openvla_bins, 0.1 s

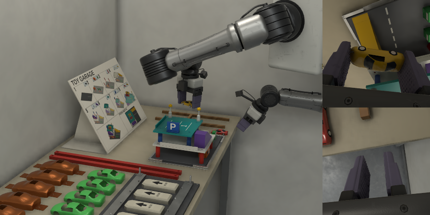R 339 76 2036, -56 71 43, 32 -29 90, 23. L 109 -20 1918, -2 95 32, 67 25 -70, 67. Base. Camera 724, 2 -95 -31

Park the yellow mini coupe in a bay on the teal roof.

128 128 128 128 128 128 63 121 125 107 127 157 137 171 128 128 128
